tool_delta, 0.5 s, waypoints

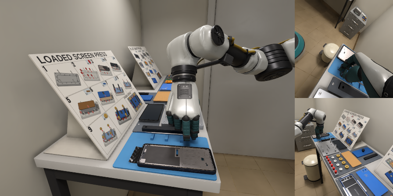R 101 221 357, 7 98 19, -23 21 -95, 0, tips 15 41 124, 24 52 125, 6 53 125, -10 41 57, -22 41 52. Base. Camera 240, -2 31 95, 100 6 0

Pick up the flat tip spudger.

R457514472499470515500t502515494i498493497m500493497r500501499l500500500
